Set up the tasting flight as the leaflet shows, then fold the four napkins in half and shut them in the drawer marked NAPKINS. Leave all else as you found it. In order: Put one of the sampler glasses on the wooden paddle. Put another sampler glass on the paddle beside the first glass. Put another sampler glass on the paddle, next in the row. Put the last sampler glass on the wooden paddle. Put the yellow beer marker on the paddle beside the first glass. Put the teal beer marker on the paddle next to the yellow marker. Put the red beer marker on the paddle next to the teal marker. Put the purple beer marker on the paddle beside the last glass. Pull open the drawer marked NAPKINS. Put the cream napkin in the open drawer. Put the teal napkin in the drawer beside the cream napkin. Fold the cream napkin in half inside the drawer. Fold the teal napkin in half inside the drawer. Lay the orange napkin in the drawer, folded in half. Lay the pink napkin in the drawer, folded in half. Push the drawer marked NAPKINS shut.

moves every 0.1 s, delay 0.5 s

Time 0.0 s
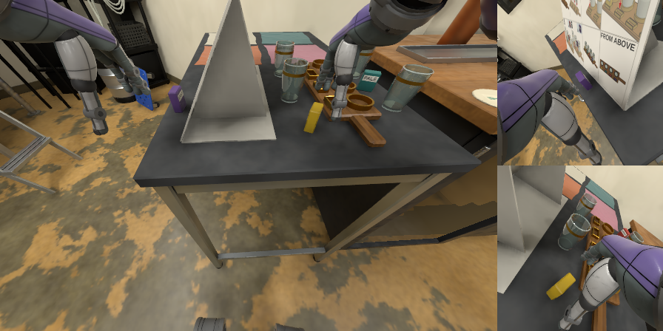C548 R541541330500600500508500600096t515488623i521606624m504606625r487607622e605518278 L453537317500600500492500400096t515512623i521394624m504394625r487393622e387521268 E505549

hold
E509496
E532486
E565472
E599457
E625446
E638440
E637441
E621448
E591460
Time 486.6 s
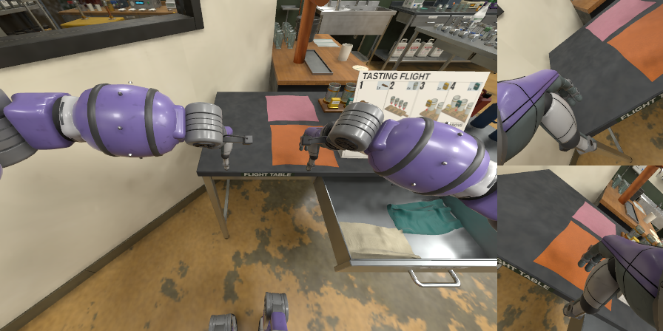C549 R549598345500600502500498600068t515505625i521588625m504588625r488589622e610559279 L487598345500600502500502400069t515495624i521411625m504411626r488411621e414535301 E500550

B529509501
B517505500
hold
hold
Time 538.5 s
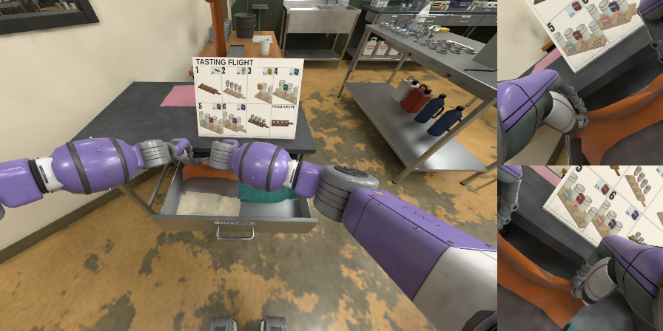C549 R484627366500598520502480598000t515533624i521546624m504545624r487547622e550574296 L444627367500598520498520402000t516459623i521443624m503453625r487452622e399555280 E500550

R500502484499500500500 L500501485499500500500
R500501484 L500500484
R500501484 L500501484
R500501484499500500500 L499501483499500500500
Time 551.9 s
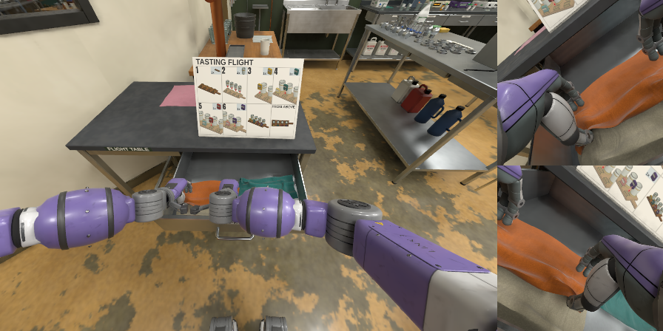C549 R484645334500599511501489599045t515517625i521576625m504576626r487577622e556587286 L444645334500599511499511401044t515483625i521424625m504424626r487423622e392561265 E500550

R500486506502500500500 L500486506502500500500
R500486506502500500500 L500485507502500500500
R500487506502500500500e500493507 L500487506502500500500
R500491504 L500492504
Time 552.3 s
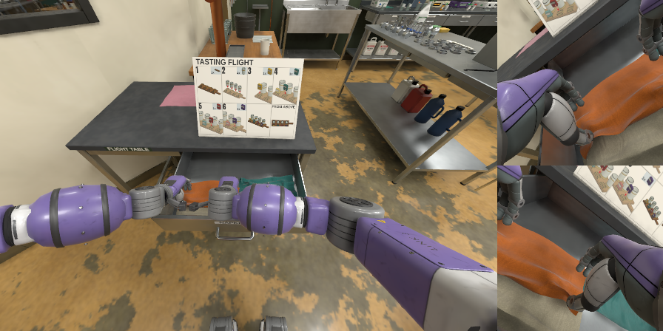C549 R484641335500599511502489599045t515517625i521576625m504576626r487577622e557586287 L444641335500599511499511401044t515483625i521424625m504424626r487423622e391559265 E500550

hold
R500500500
L500500500
R499501501
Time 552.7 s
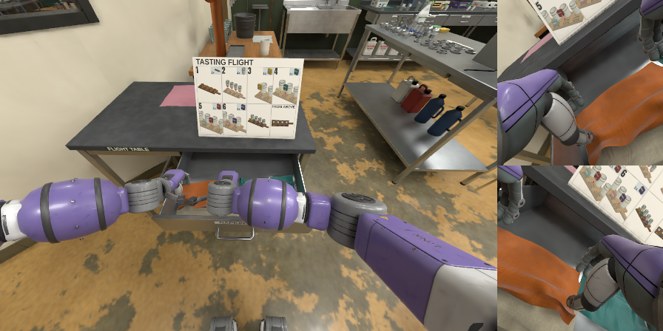C549 R484636337500599514502486599045t515517625i521576625m504576626r487577622e557584289 L444635338500599514499514401044t515483625i521424625m504424626r487423622e390557265 E500550

R499502504497500500500 L500498500
R498504507495500500500 L500496500e499494502
R497506512492500500500 L500494501499500500500
R497508515489500500500 L500492501
R497509518488500500500 L499492500
R497509517488500500500 L499491500499500500500
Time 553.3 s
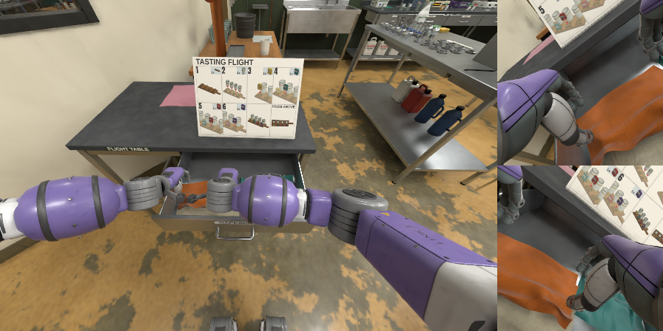C549 R484635338500599514501486599045t515517625i521576625m504576626r487577622e557583290 L444635338500599514499514401044t515483625i521424625m504424626r487423622e390556265 E500550

R497510518488500500500 L499491501498500500500
R496509517488500501500 L500491501
R496510516489500501500 L500491501499500500500
R497510514490500500500e478486506 L500491501499500500500
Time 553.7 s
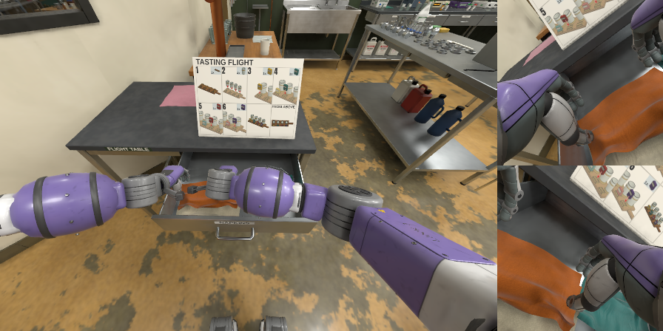C549 R483637342500600503502497600045t515517625i521576625m504576626r487577622e554581291 L444632339500599513499513401044t515483625i521424625m504424626r487423622e390554266 E500550

R498510508e485489505 L499491501
R500510503e493495502 L499491501499500500500
R500511500500500501500e496499500 L499491501
R500511500e496499500 L499492501499500500500
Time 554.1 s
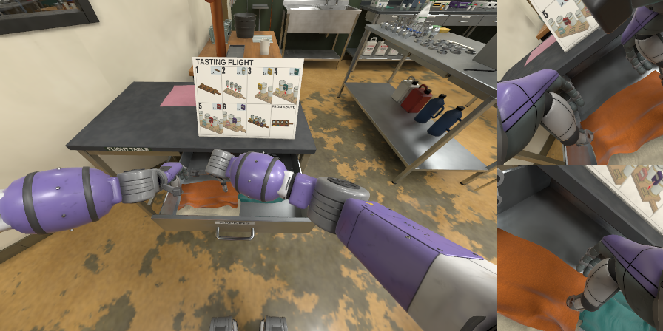C549 R481642349500598482501518598045t515517625i521577625m504576626r487577622e543577294 L443628339500599511499511401044t515483625i521424625m504424626r487423622e389552266 E500550

R500510501e496499500 L498492501499500500500
R500508501e496499500 L498492501499500500500
R500505500e497500500 L497492502499500500500
R500504500 L496492502
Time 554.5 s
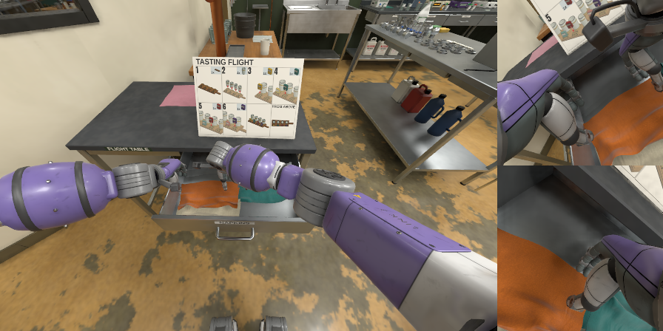C549 R481646352500597476501524597045t515517625i521577625m504576626r487577622e539574295 L443625339500599510499510401044t515483625i521424625m504424626r487423622e388550265 E500550

R500503500 L496492503
R500502500 L496493502499500500500
R501502498 L496493502
R501502496m500501500 L495493503
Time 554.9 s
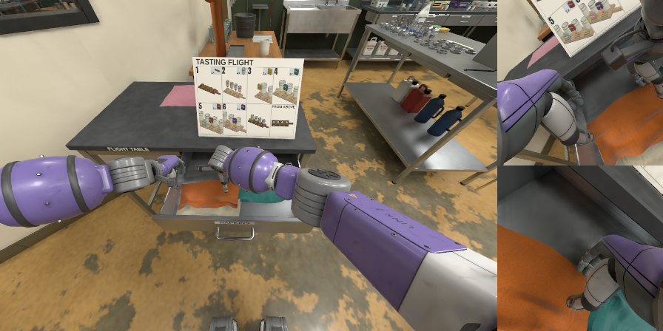C549 R480650352499597475501525597045t515517625i521577625m504576626r487577622e538574295 L442622340500600509499509400044t515483625i521424625m504424626r487423622e388549265 E500550

R502502495 L496493503
R502502495 L495493503499500500500
R502502495 L495493502
R502502495 L495493502
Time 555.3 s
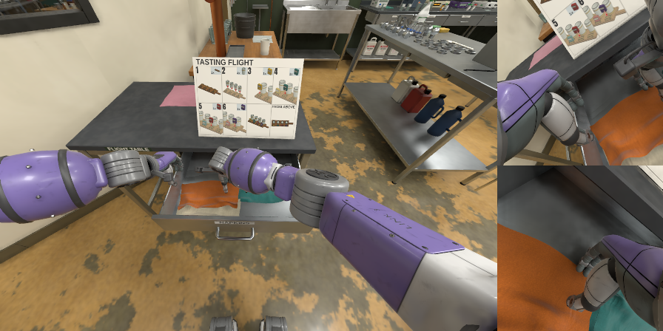C549 R480651352499597476501524597044t515517625i521576625m504576625r487577622e537574295 L441618341500600507499507400044t515483625i521424625m504424626r487423622e387546264 E500550

R502501494 L496492502
R502501494i500501501 L496492503499500500500
R502502495 L496493503
R502502496 L496493503
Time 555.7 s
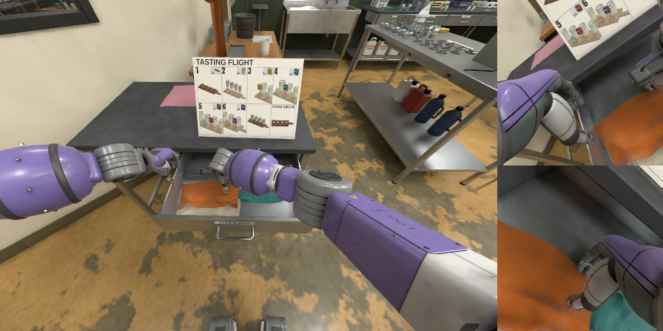C549 R481651351499597476501524597044t515517625i521576625m504576625r487577622e539575295 L439615342500600507499507400044t515483625i521424625m504424626r487423622e386545264 E500550

R502502495 L497494502
R502502495 L497496501
L498498501
hold
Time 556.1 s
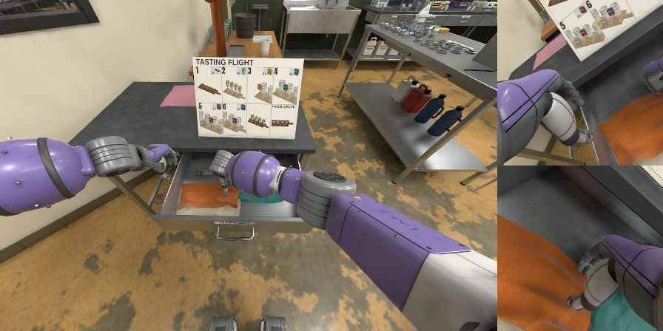C549 R481651349499597476501524597045t515517625i521576626m504576625r487577622e542575295 L437612343500600506499506400044t515483625i521424625m504424626r487423622e386543263 E500550

R501502499i500501500
hold
hold
hold
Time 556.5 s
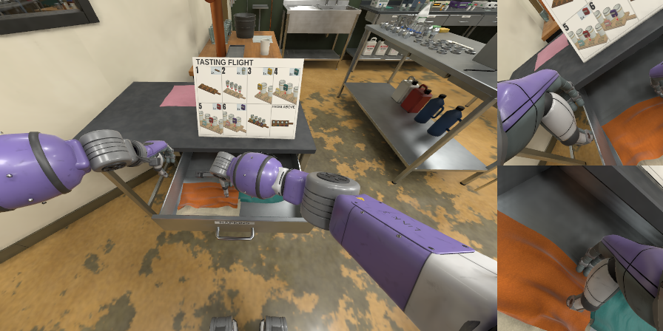C549 R482651347499597476501524597045t515517625i521576626m504577625r487577622e543576295 L436610343500600506499506400044t515483625i521424625m504424626r487423622e385543263 E500550

R501501499
R501500498i500501500
R501499497
R501498497
R500498497
R500498496i500499500
R500498494
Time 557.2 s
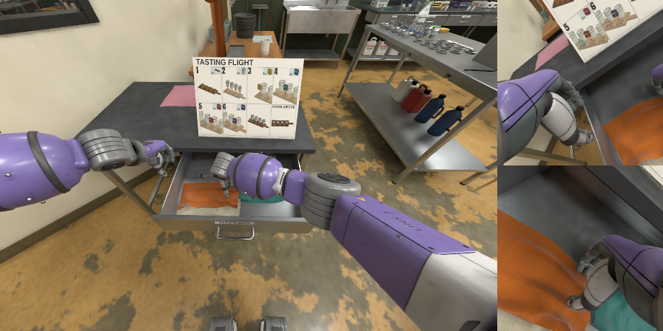C549 R482651347499597476501524597045t515517625i521576626m504577625r487577622e543576295 L436610343500600506499506400044t515483625i521424625m504424626r487423622e385543263 E500550

R500499493
R499500492
R500500492
R500500492
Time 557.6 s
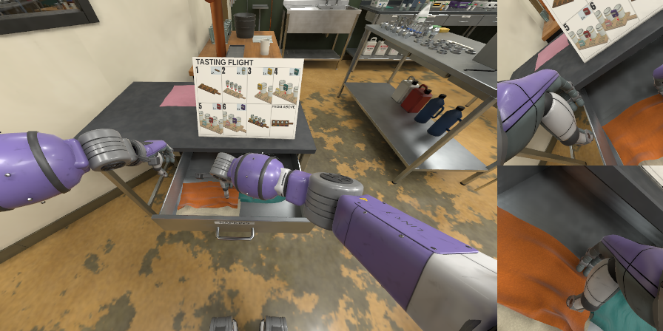C549 R482650345499597476501524597045t515517625i521577626m504577625r487577622e545576295 L436610343500600506499506400044t515483625i521424625m504424626r487423622e385543263 E500550

R500500492
R500500491
R500500491
R500499492
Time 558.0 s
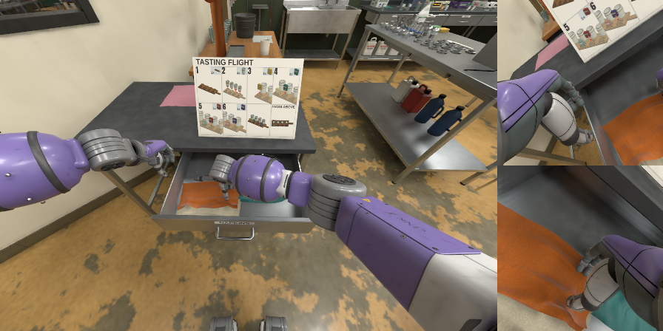C549 R482650342499597476501524597045t515517625i521576626m504577625r487577622e547577294 L436610343500600506499506400044t515483625i521424625m504424626r487423622e385543263 E500550

R499498493e503498502
R499498493
R500497493
R500497492
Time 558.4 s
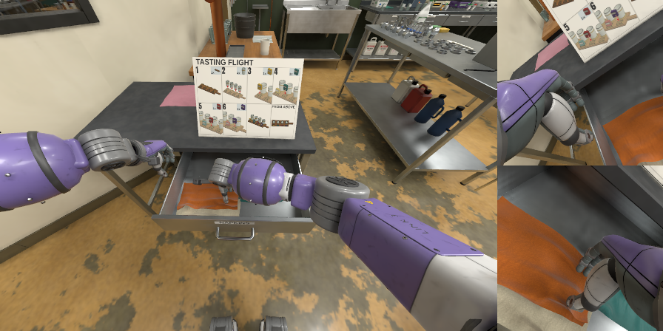C549 R482650339499597476501524597045t515517625i521576626m504577625r487577622e549578294 L436610343500600506499506400044t515483625i521424625m504424626r487423622e385543263 E500550

R500493494502500500500
R500490497504500500500
R500487499505500499500
R500486499505500500500
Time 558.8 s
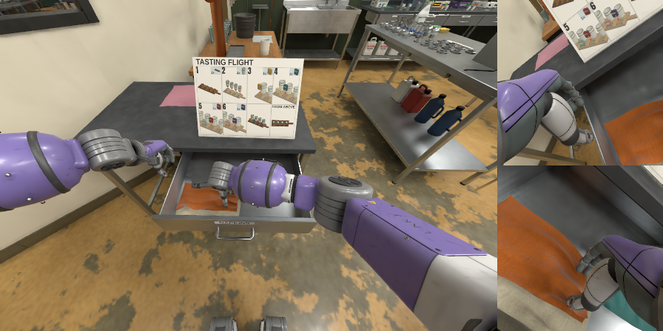C549 R482649336499597476501524597045t515517625i521576626m504577625r487577622e550578294 L436610343500600506499506400044t515483625i521424625m504424626r487423622e385543263 E500550

R500485500506500500500
R500484503506500500500
R500481506506500499500
R500478508506500499500
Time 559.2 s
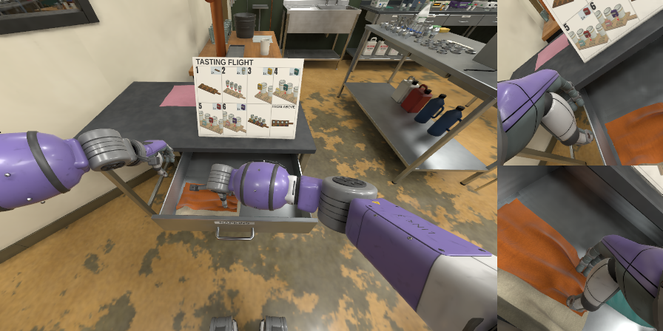C549 R482646334499598480501521598045t515517625i521576626m504577625r487577622e552578294 L436610343500600506499506400044t515483625i521424625m504424626r487423622e385543263 E500550

R500477509507500500500e503489507
R500478510507500500500
R501482508505500500500
R500487505503500500500
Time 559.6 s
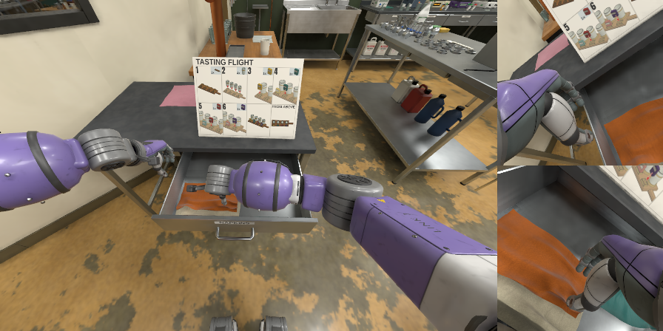C549 R482639335500599488501512599045t515517625i521576626m504577625r487577622e554576295 L436610343500600506499506400044t515483625i521424625m504424626r487423622e385543263 E500550

R500492504502500500500
hold
R500500500
hold
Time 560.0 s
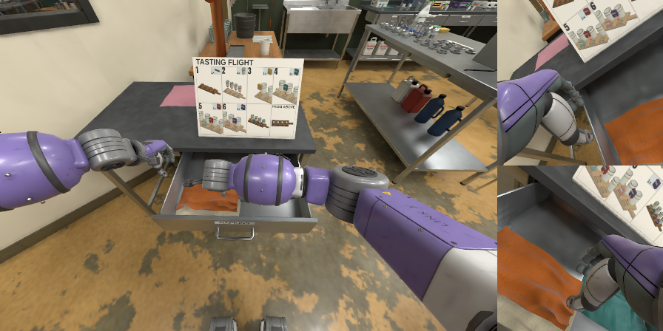C549 R482630339500600498501502600045t515517625i521576626m504577625r487577622e556573298 L436610343500600506499506400044t515483625i521424625m504424626r487423622e385543263 E500550

hold
hold
R506496501t500495500i500505500m500505500r500505500 L503505501499500500500
R513491502t500490500i500511500m500511500r500511500 L507510502498500500500
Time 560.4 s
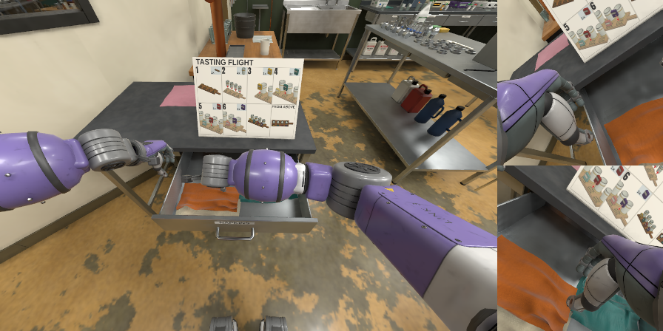C549 R482627340500600500501500600045t515517625i521576626m504577625r487577622e556572298 L436610343500600506499506400044t515483625i521424625m504424626r487423622e385543263 E500550

R521486503t500489500i500512500m500511500r500511500 L511517504496500500500
R527483503 L514521505495500500500
R529481503r500503500e528488502 L515522505495500501500
R530479504m500501500e529486501 L516523505496500500500e514508520
R528480503e527487500 L516523506496500500500
R527480503 L514523506496500500500
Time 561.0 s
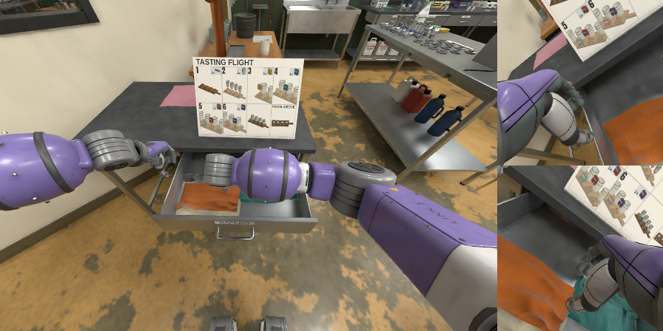C549 R484625340500600500501500600053t515513625i521581626m504581625r487582622e558571298 L437612344500600504499504400044t515483625i521424625m504424626r487423622e386544264 E500550

R524482502 L510523505494500500500
R523480502 L507522505494500500500
R522481501501500500500 L505522505494500500500
R523480502 L504523505494500500500
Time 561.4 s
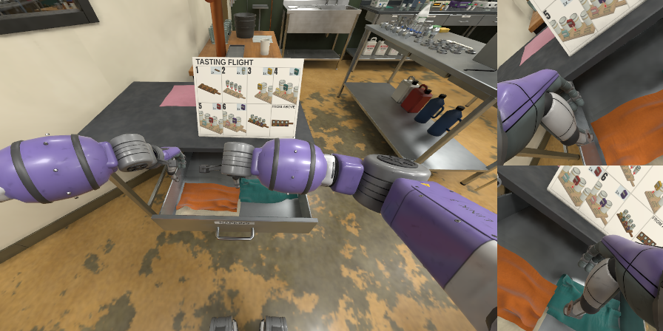C549 R498617342500600500501500600068t515505625i521589626m504588625r487589622e573566298 L443622346500600497499497400044t515483625i521424625m504424626r487423622e393548274 E500550

R523481502 L504522506493500500500
R521481502e518486496 L504521506494500500500
R518485501e515487496 L503520505495500500500
R513489500500500499500 L502518503496500501500
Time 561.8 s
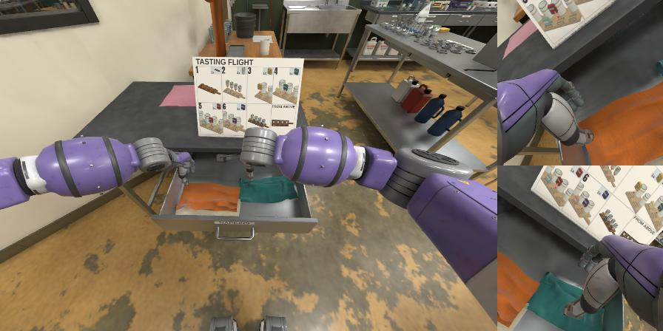C549 R508608343500600500501500600069t515505625i521589626m504588625r487589622e582561297 L447631348500599488499488401044t515483625i521424625m504424626r487423622e398552280 E500550

R506494500 L501515501
R502498500 L500513500499500500500
L499512501
L500511501
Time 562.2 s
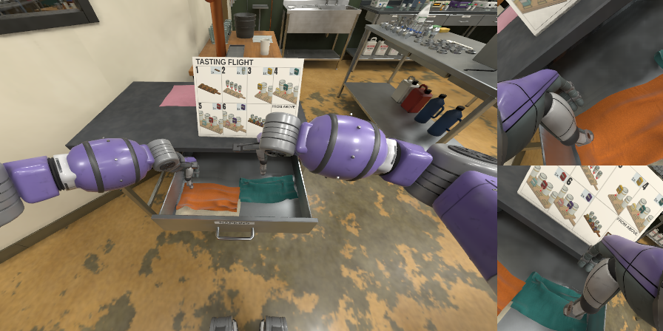C549 R516601343499600501502499600069t515505625i521589626m504588625r487589622e588558295 L449639349500598480499480402044t515483625i521424625m504424626r487423622e403555283 E500550

L501509500
L500507500
L500505500
L500504500
